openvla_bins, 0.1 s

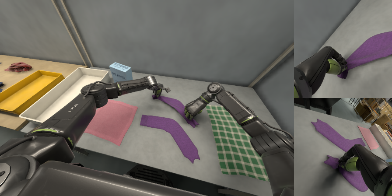R 280 128 631, 1 66 75, -90 33 -28, 0, tips 14 41 125, 22 49 125, 5 51 126, -13 47 122, -27 49 110. L 90 -23 765, 1 66 75, -50 66 -57, 0, tips 15 -37 125, 21 -52 126, 4 -52 125, -12 -47 122, -28 -48 109. Base. Head 10 49. Camera 1416, 0 -66 -75

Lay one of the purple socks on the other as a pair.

126 130 113 128 126 126 0 128 128 128 128 128 128 128 128 128 128 128 128 128 128 128 124 132 112 128 124 127 0 128 128 128 128 128 128 128 128 128 128 128 128 128 128 128 128 128 128 128 128
